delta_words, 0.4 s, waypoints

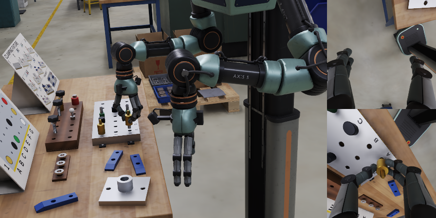R -167 642 1551, -1 100 -6, 86 -2 -52, 17, tips 0 -18 145, 12 16 146, -12 15 146. L 21 530 981, 0 100 0, 19 0 98, 126, tips 0 75 145, 12 -74 147, -12 -74 147. Base. Camera 692, -2 37 93, 100 6 0

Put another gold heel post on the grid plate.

R down 2 tipnear 2 close 15t500511496i500491497m500492497 L right 0 B500500500
